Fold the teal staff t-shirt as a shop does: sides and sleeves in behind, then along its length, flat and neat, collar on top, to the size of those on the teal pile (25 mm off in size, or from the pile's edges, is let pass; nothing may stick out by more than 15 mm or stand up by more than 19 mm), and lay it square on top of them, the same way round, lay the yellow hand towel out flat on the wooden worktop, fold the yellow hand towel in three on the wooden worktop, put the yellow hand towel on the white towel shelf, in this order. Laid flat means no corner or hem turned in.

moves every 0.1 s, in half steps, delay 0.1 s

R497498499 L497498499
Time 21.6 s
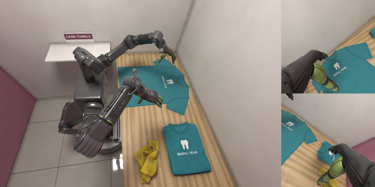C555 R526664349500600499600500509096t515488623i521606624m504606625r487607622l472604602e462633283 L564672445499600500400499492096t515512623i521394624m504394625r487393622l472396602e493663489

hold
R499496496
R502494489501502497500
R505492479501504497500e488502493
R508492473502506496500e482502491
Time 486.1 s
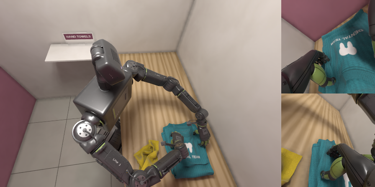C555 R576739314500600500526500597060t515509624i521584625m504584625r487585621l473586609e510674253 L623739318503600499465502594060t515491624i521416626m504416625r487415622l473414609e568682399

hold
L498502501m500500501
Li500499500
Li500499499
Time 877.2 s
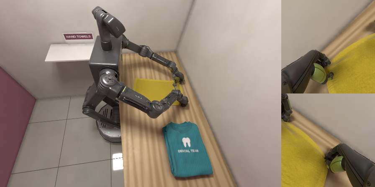C555 R612750401502600506600498508000t517547620i522560625m504556624r487552622l473554610e536677344 L615752460504600495401504509018t516466622i521435624m504432625r488433622l472431609e523696505

Lt503477490i499513496m500508498r500503500l501503500
Lt501486494i500511497r500503500
L497506502t501490496i500510498m500503500r500503500l500503500
Lt500495498i500508498m500503500r500503500l500504500
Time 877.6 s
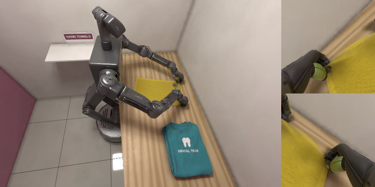C555 R612750401502600506600498508000t517547620i522560625m504556624r487552622l473554610e536677344 L615752460505600494401505509001t517454619i521437624m504438623r488437621l473435609e523696505

Lt499500501i500505500m500501501r500503500
L497508502t499503502i500503500
Lt499505503i500502500m500500501r500502500l500501500
L497510502t498506503r499502500l500502500
Lt498506502i500501500
Lt498506502i500500501m500499501
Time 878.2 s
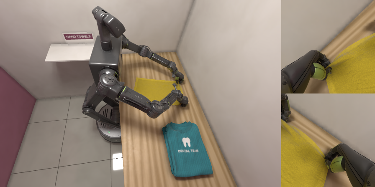C555 R612750401502600506600498508000t517547620i522560625m504556624r487552622l473554610e536677344 L615752460505600494401505509005t517458622i521438624m504439624r487441621l473439609e523696505

Lt498507502r500501500
Li500499500
Ll500501500
hold
Lt499501501i500501500m500500501
L494508502t500496499i500503499m500501500
Lt500493498i500505499m500502500
Lt500495498i500504499m500501500
L497508502t501487495i500508498m500504499
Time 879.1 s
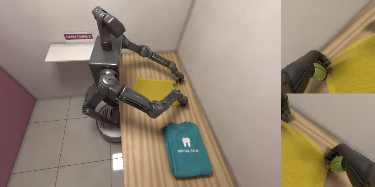C555 R612750401502600506600498508000t517547620i522560625m504555624r487552622l473554610e536677344 L615752460505600494401505509004t516459622i521440624m504440624r487442621l473441609e523696505

Lt503476488i499514495m501507498r500501500
Lt504468481i499519492m501509496
Lt504468481i499519492m501510497
Lt504468481i500520492r500501500l500501500
Lm500510496
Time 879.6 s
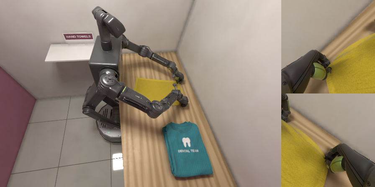C555 R612750401502600506600498508000t517547620i522560625m504556624r487552622l473554610e536677344 L615752460505600494401505509001t517456622i521440624m504441624r487443621l473441609e523696505

Lt504468480i499521491m500511496r500502500l500502500
Lt504467480l500502500
Li496521491
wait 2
Lm501512496r500501500
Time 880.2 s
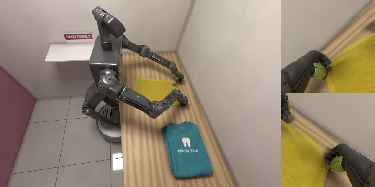C555 R612750401502600506600498508000t517547620i522560625m504555624r487552622l473554610e536677344 L615752460505600495401505509000t517456622i524440625m504441624r487446621l472444609e523696505

Li496522490
Ll500501500
hold
R494508499 L494504502t504467479
R494504499 L494500502
R492498498500500500500 L494494502m501512495
R490490500501500497500 L492486503499500498500
R487482499499500496500 L489478502
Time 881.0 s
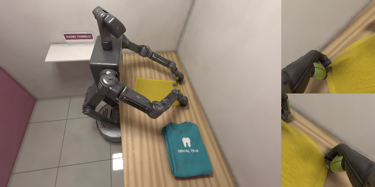C555 R611750401502600506600497508000t517547620i522560625m504556624r487552622l473554610e536677342 L614751461505600494401505509000t518456622i523440625m505442625r487446621l472444609e522696506

R486472500499500496500 L487472499499500498500
R484470501 L484470499501500497500
R481472501501500497500 L481472501501500497500
R479474497501500497500 L478474500501500497500
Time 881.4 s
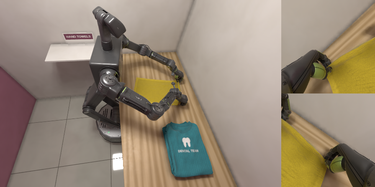C555 R608744401505600506600494508000t517547620i522560625m504556624r487552622l473554610e535675338 L611745461507600494401507509000t518456622i524440625m505442625r487446621l472444609e520696510

R477476499501500497500 L478476500499500496500
R476478500501500497500 L477478499
R474478501501500497500 L477478501499502498500
R476478500499500496500 L476478500499502496500
